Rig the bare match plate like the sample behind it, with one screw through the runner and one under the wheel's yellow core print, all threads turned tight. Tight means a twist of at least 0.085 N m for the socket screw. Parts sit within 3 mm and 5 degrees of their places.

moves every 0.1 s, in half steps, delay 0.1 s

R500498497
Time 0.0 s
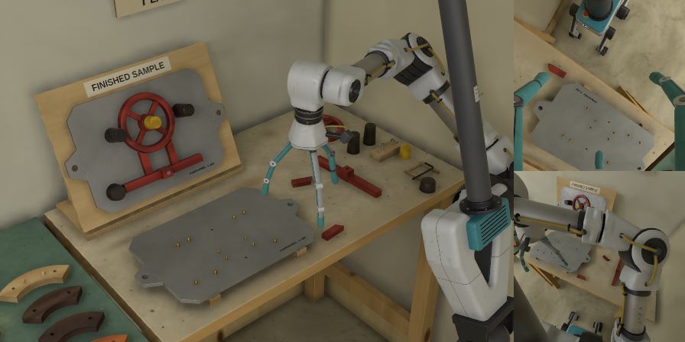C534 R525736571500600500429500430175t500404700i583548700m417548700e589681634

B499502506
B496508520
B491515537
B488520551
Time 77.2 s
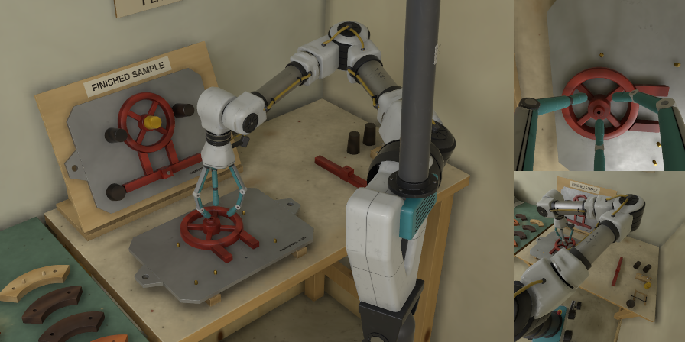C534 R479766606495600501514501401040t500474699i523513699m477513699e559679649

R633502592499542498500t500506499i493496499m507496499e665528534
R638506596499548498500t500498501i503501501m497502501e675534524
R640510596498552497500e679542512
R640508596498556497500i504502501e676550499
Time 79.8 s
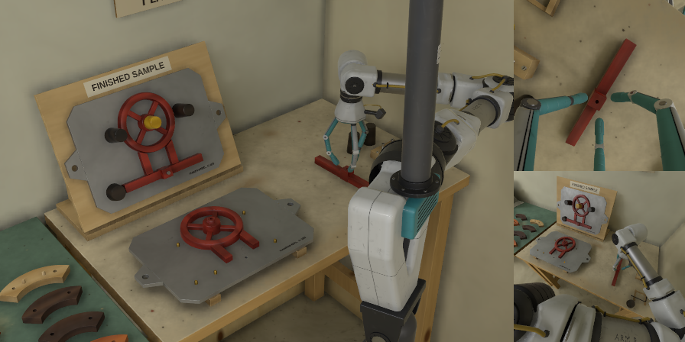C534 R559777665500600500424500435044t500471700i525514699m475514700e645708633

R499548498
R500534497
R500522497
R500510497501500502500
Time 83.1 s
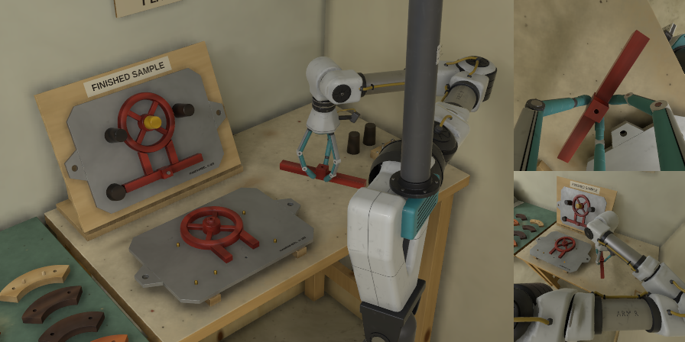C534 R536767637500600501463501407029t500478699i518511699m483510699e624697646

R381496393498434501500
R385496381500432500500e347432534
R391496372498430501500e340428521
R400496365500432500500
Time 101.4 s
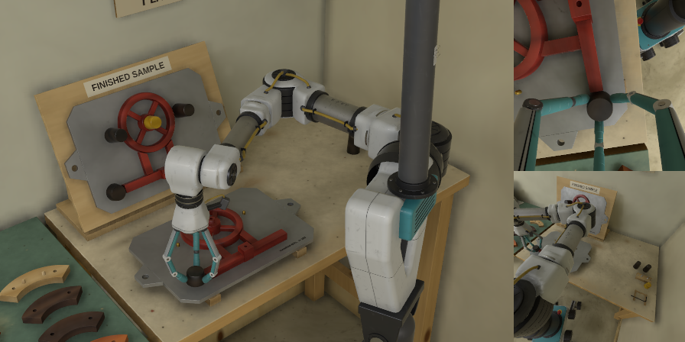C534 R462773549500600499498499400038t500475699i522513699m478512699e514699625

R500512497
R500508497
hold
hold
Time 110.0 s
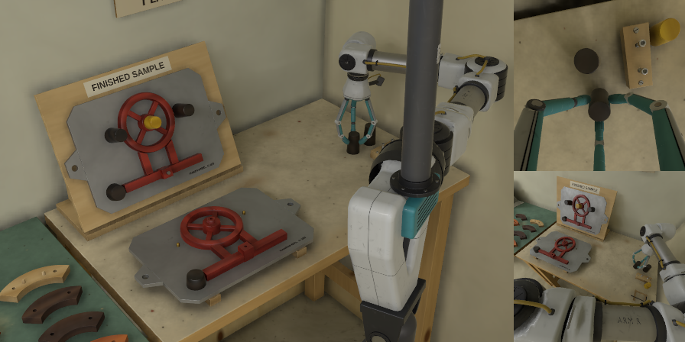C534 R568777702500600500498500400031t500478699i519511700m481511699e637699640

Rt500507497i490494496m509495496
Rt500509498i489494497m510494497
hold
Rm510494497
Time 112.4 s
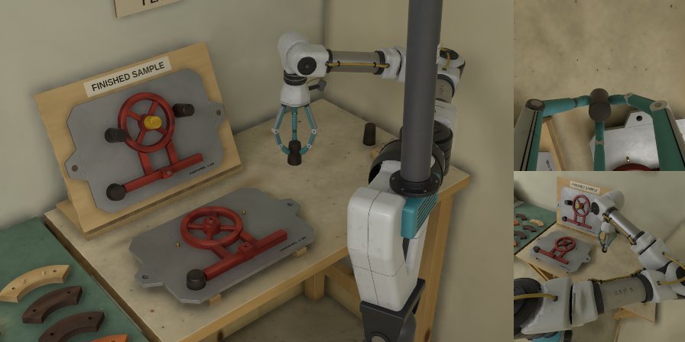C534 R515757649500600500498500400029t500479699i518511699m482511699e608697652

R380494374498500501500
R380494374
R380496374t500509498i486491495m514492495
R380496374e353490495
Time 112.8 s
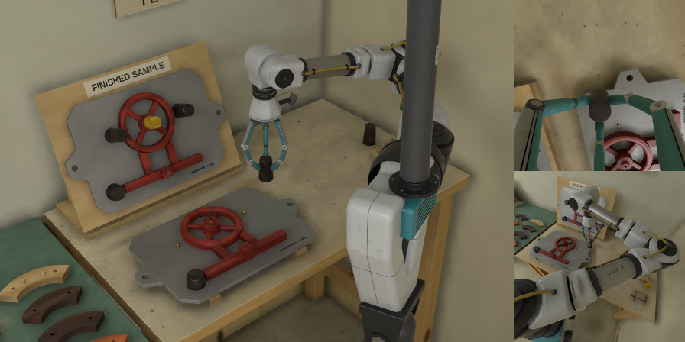C534 R498756632500600500498500400029t500479699i518511699m482511699e585694655

R380496374e355490486
R379496373e352488476
R379496373500498503500e352492466
R379496373e351494454
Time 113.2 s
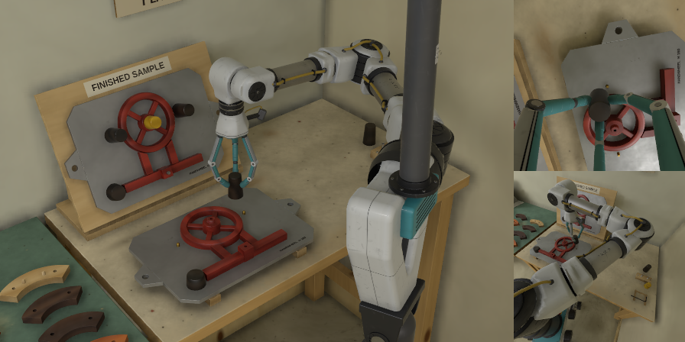C534 R475756610500600500498500400029t500479699i518511699m482511699e560691651

R379498373e353492443
R383502375
R389514383
R401526394
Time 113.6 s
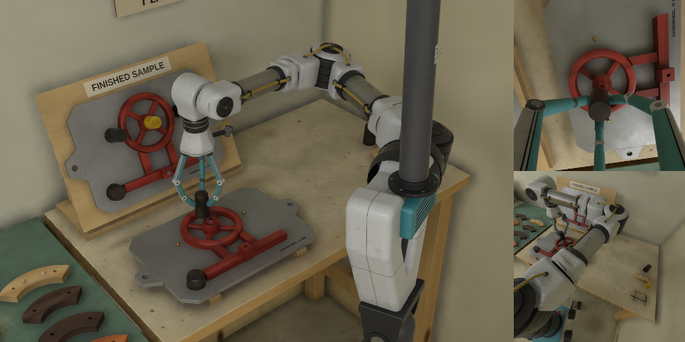C534 R459757593500600500498500400029t500479699i518511699m482511699e536690641

R427534422
R457538450
R480528475
hold
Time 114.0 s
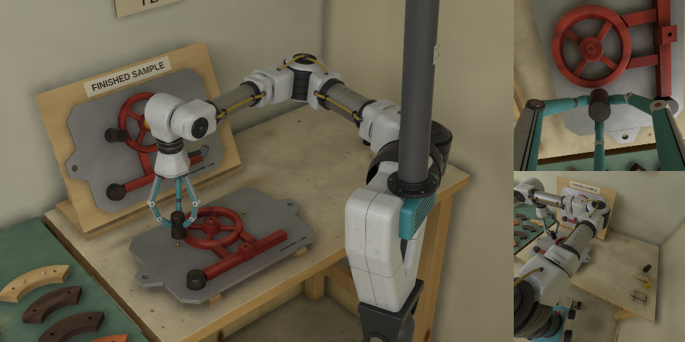C534 R449763583500600500498500400029t500479699i518511699m482511699e526694634

hold
hold
hold
hold
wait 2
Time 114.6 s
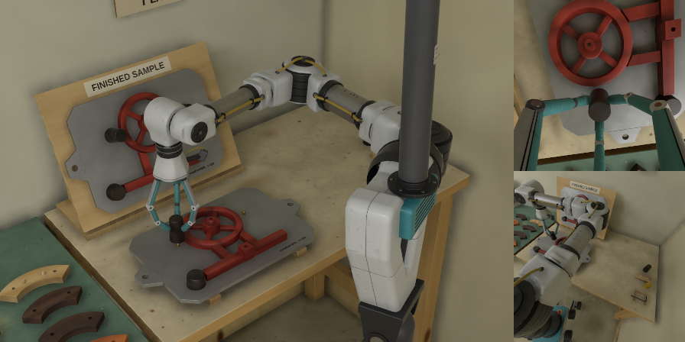C534 R449763583499600500499500400029t500479699i518511699m482511699e525694634

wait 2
R500500497
R499504496499500498500
R499508496
R499512496
R500512497
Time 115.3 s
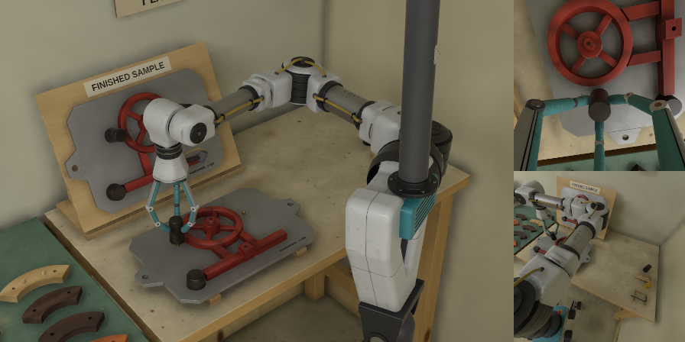C534 R449764583500600499498499400029t500479699i518511699m482511699e525695634

R500512497
R500510497
R500512497
R500512497
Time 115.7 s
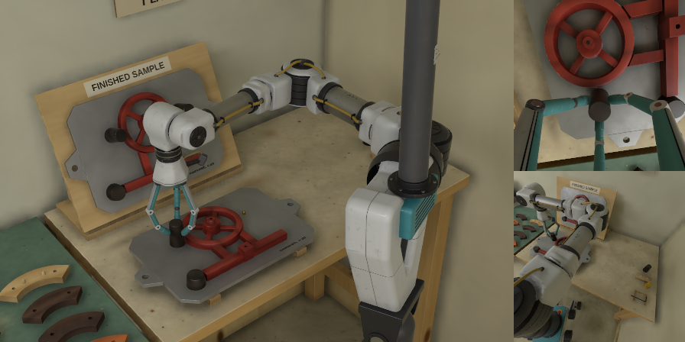C534 R448767583500600499499499400029t500479699i518511699m482511699e525696634

R500512497
R500510497
hold
hold
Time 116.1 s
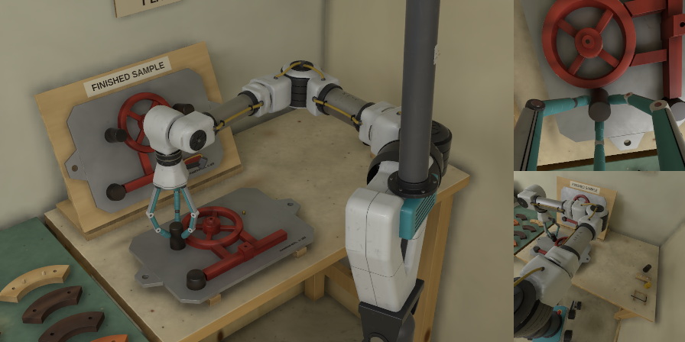C534 R448769583500600499499499400029t500479699i518511699m482510699e525697634

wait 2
Rt500505499i492496498m507496498
Rt500501500i500500501m500500501
Rt500499500i501500500m499501500
Rt500498500i501501500m499501500
Ri502501499m498501499
Rt500498500i502501500
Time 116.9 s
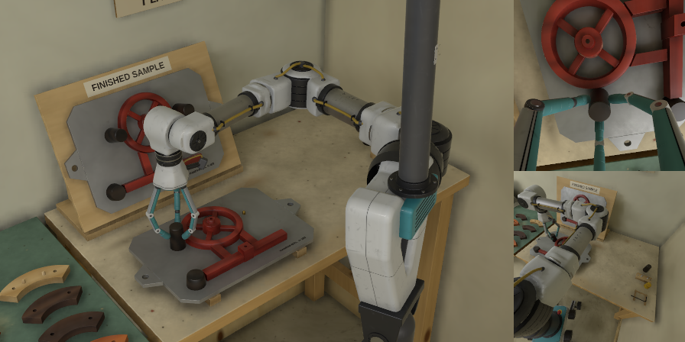C534 R448769583500600499499499400034t500476699i520512700m480512699e525697634

Rt500494500i505503500m495503500
hold
Rm496502501
hold
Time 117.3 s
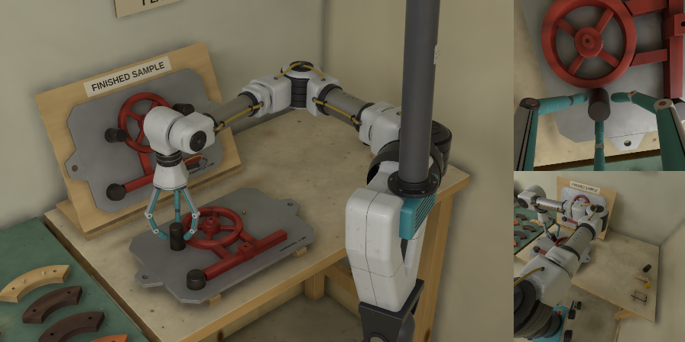C534 R448769583500600499499499400046t500470699i525515700m475515700e525697634

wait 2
R500488497e500490500
R500470497e500482500
R504454499t500498500i502501500m498501500e504474502
R510446503e509472506
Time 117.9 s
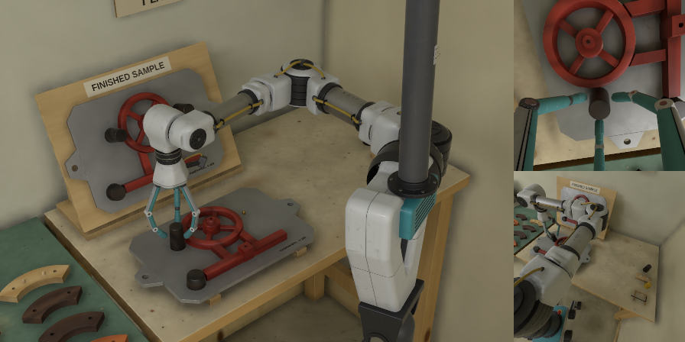C534 R448765583500600499499499400048t500469699i526515700m474515700e525695634

R525450521
R550462545499502498500
R576474571
R599486594500504500500
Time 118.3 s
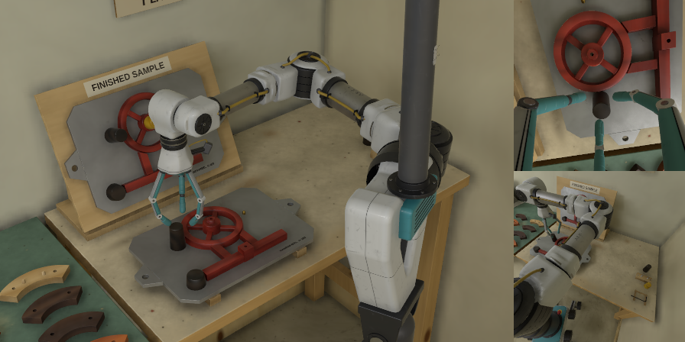C534 R455759589500600499498499400050t500468699i527516700m473516700e532692639

R613496606e635506571
R619502611502504499500e646504565
R622504612502504499500
R622504612500504497500
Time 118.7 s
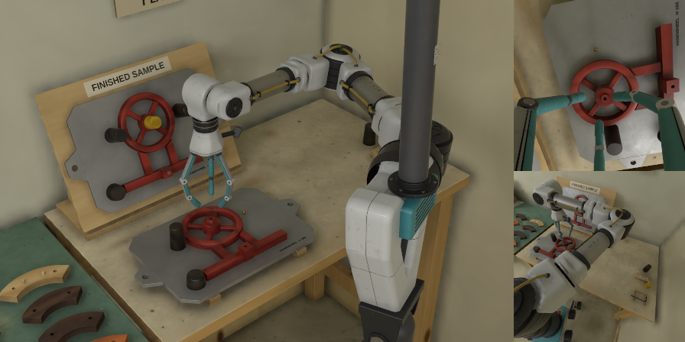C534 R475759609499600499496499400050t500468699i527516700m473516700e554693650

R623506613500504497500
R623506613502506499500
R623504613502506499500
R623504613500506500500e657506503
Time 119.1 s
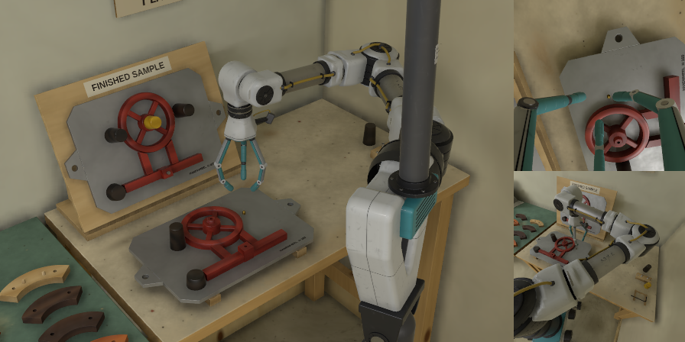C534 R492760625500600499493499400050t500468699i527516700m473516700e579695655

R622504615500506500500
R622504615502506499500
R622504615502506499500
R622504615502506499500
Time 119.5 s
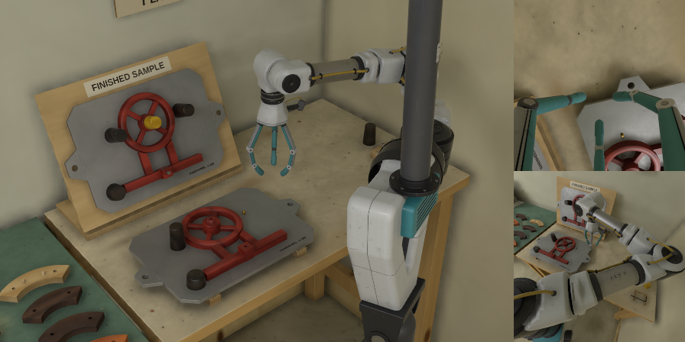C534 R514762646499600499489499401050t500468699i527516700m473516700e603696653

R622504615502506499500
R623504613502506499500
R623504613502506499500
R623504613
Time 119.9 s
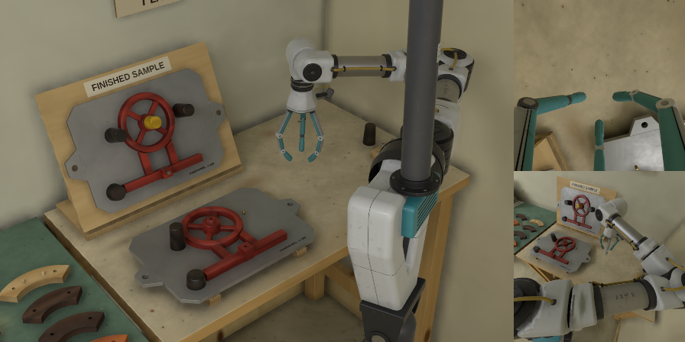C534 R534763665499600499486499401050t500468699i527516700m473516700e622697647

R622504615502504499500e581506462
R623504613502506499500e569508465
R623506613e559508470
R623504613503506500500e547506473
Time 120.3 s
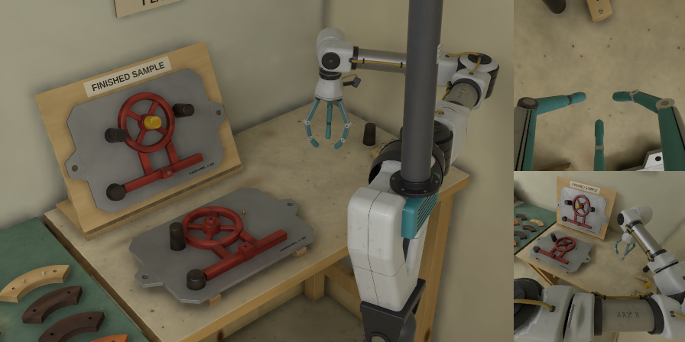C534 R551764681499600499484499401050t500468699i527516700m473516700e634698641

R623504613e538504478
R622504615503504500500e526504484
R617504608502504499500
R607504598
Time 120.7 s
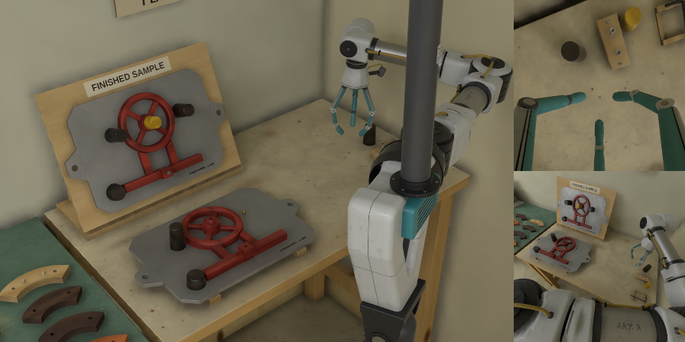C534 R572765702499600499481499402050t500468699i527516700m473516700e639699638

R588502577
R562500556502502499500
R538498532
R519498516
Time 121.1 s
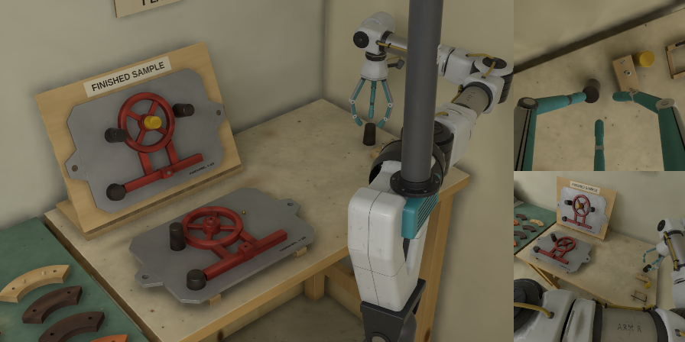C534 R582766711499600499480499402050t500468699i527516700m473516700e639698638

R508496504
hold
hold
hold
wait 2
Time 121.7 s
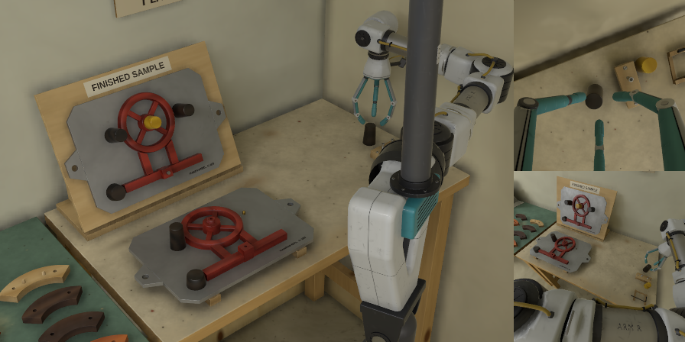C534 R583766712499600500480499402050t500468699i527516700m473516700e639698638

R498496497
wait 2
R495502504
R493508510
R493528510
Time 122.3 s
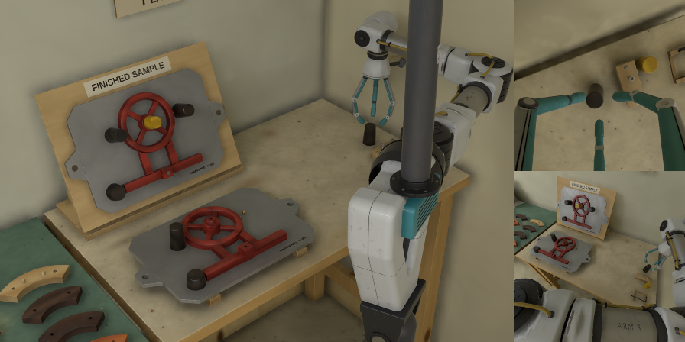C534 R582766713499600499480499402050t500468699i527516700m473516700e638698639

R495544506502500499500
R498550501
R500548500
R500534497
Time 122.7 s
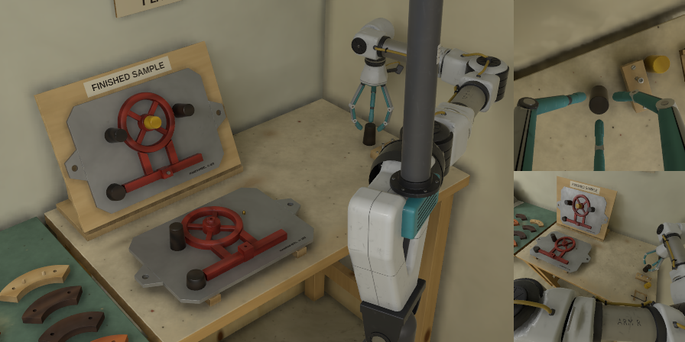C534 R581774714500600500480500402050t500468699i527516700m473516700e637698639

R500522497
hold
hold
hold
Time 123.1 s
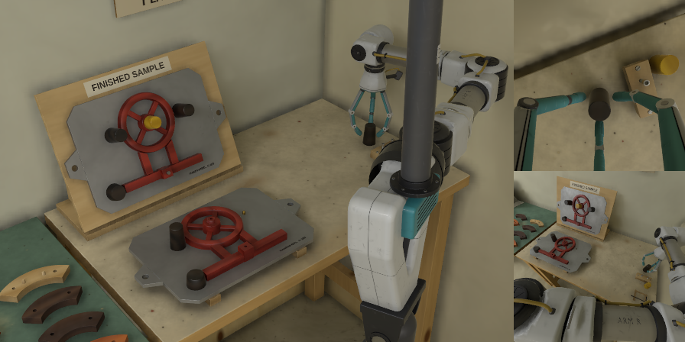C534 R581777714500600500480500402050t500468699i527516700m473516700e637699640

R500498497t500503500i497499500m503498500
Rt500508500i492496500m508496500
Rt500501500i498499500m502499500
Rt500506499i493495498m508496498
Rt500502500i498499500m502498500
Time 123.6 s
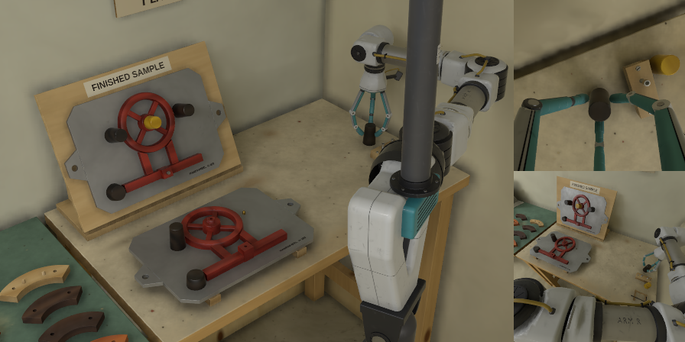C534 R581777714500600500480500402039t500473699i522513699m478513699e637699640

Rt500504500i496498500m504498500
Rt500504501i497499501m499501501
Rt500501500i499499500m502499500
Rt500505499i494496498m508495498
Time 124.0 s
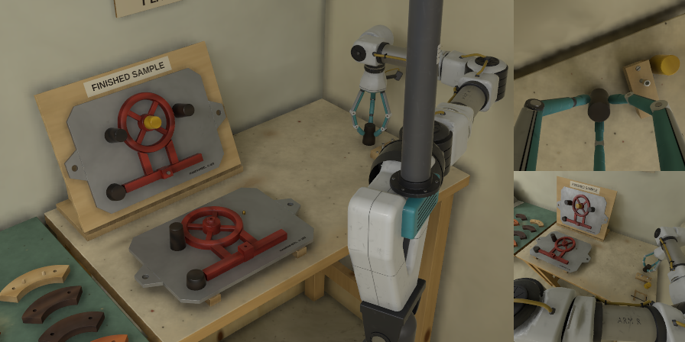C534 R581777714500600500480500402033t500477700i519512700m480512700e637699640

Rt500508497i489493496m514492495
Rt500510497i486492495m514492495
Rt500506498i491495497m509495497
Rm508495497
hold
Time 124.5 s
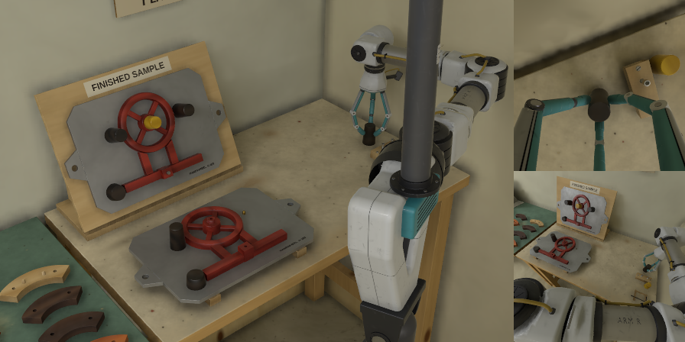C534 R581777714500600500480500402030t500478699i519511699m482511699e637699640

Ri491496497
hold
hold
R498482494
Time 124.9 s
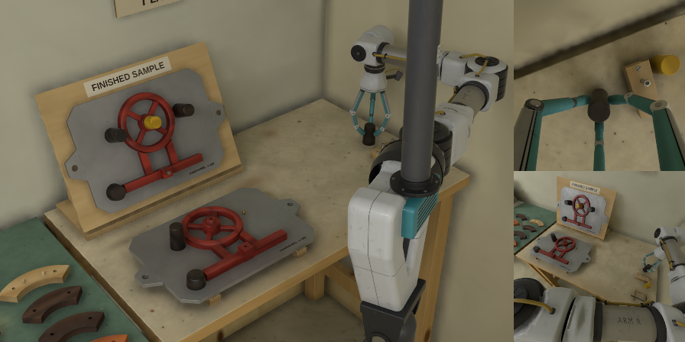C534 R581777714500600500480500402030t500478699i518511699m481510699e637699640

R493468487
R473460465
R450460440
R421468411
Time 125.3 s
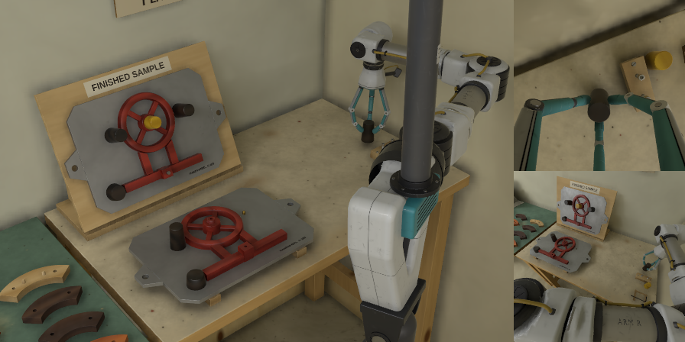C534 R578772711500600500480500402030t500478699i518511699m481510699e638698639

R401474389
R389482376
R382484370
R382488366498500501500
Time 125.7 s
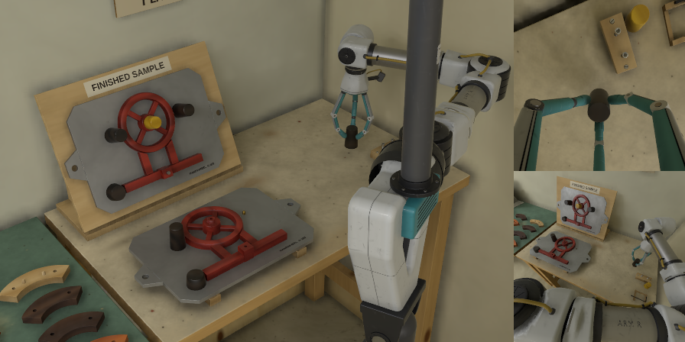C534 R561769693500600501480501402030t500478699i518511699m481510699e637698639

R382488366
R382488366
R382488366
R380488367
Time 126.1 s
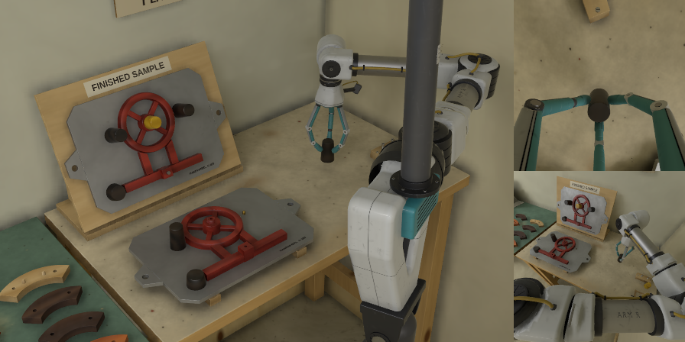C534 R539768670500600501480501402030t500478699i518511699m481510699e629698644

R381488366498498501500i492495497m510496497
R383488368
R383488368e396488538
R381488369e388482533
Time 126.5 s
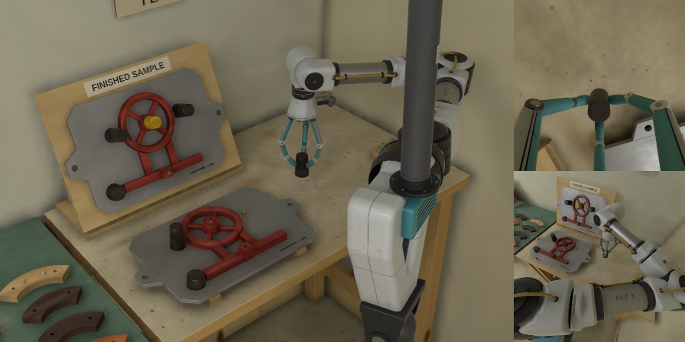C534 R522767651500600500481500402030t500478699i519511699m482511699e614699650

R380486367500500503500e372478528
R381488366
R383488368
R392490378
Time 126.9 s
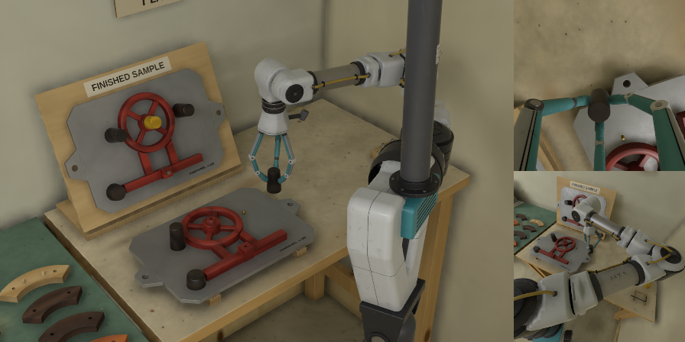C534 R503765631499600500481500402030t500478699i519511699m482511699e591696655

R403490390
R427492415e405494494
R450494440e437494494
R474494467
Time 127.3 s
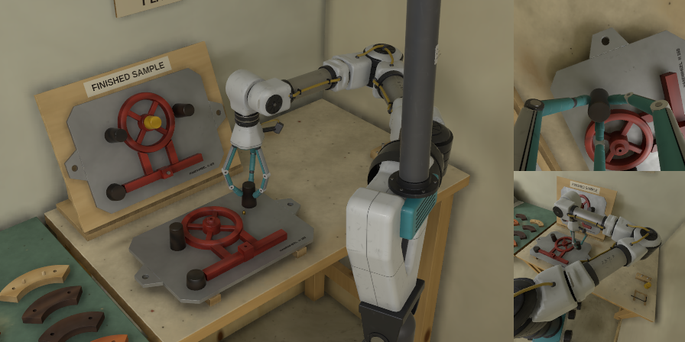C534 R489764616499600500481500402030t500478699i519511699m482511699e573695654

R488496484498500501500
hold
hold
hold
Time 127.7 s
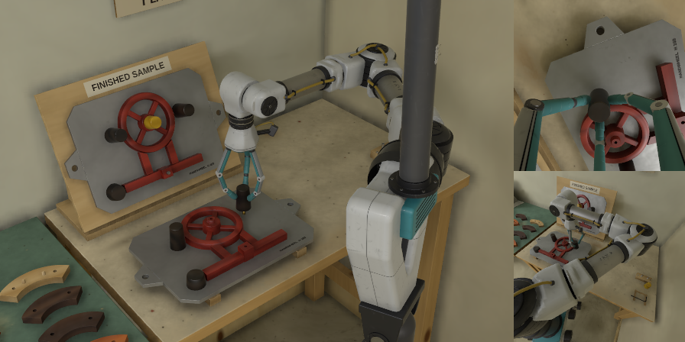C534 R488764615499600500481499402030t500478699i519511699m482511699e571695654

hold
hold
hold
R502498496
R503498498
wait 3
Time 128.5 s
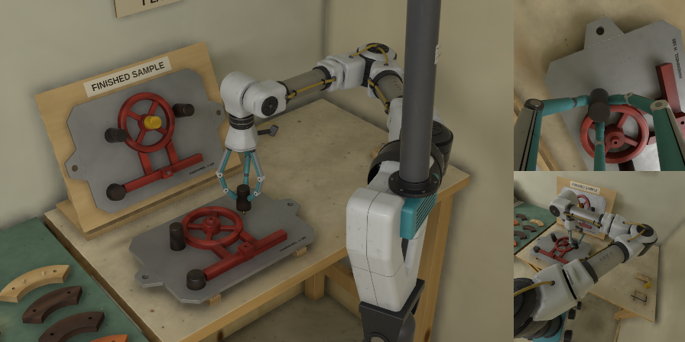C534 R488764615499600499481499402030t500478699i519511699m482511699e572695654

hold
R500498497
R499502496
R499504496i491496497m509494497
R499508496
R500510497
R500512497
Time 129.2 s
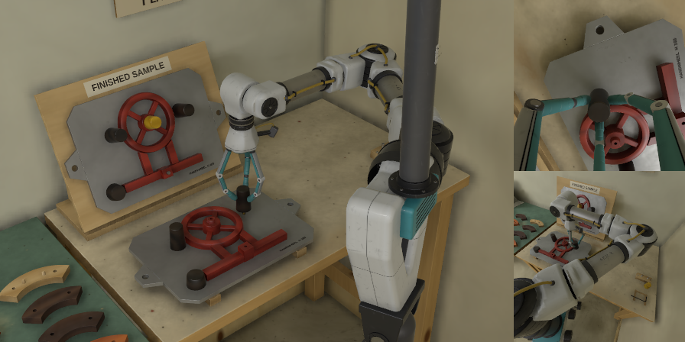C534 R488765614499600499481499402030t500478699i518511699m481510699e571696654

R500512497
R500512497503500500500
R500512497
R500512497
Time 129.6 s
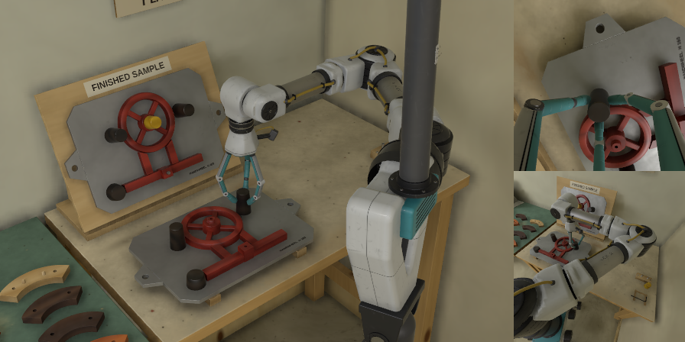C534 R488767615499600500481500402030t500478699i518511699m481510699e571697654

R500508497
R500504497i492496498m510496497
hold
hold
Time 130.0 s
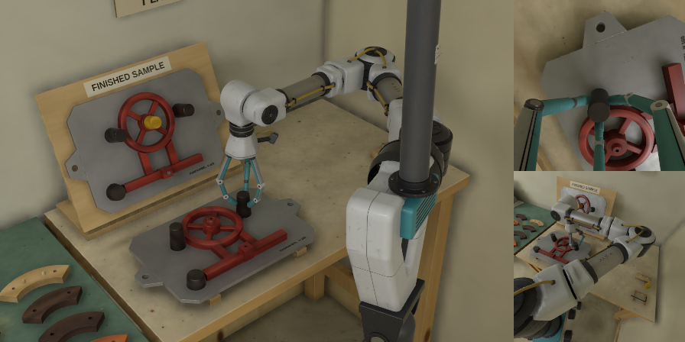C534 R488769615499600501481500402030t500478699i518511699m482511699e571697654

hold
Rt500503499i496498499m505498499
Rt500499500i499500500m500499500
Ri501500500m499500500
Rt500498500i501501500m499501500
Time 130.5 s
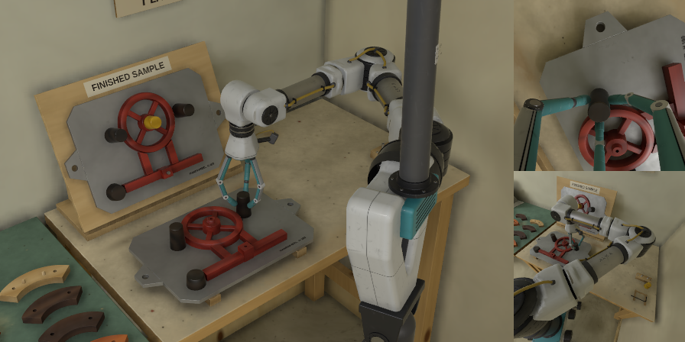C534 R488769615499600501481500402033t500477699i519512699m480511699e571697654

Rt500498500i502501500m498502500
Rt500497500i502502500m498502500
Rt500496500i505503500m495503500
Rt500496500
hold
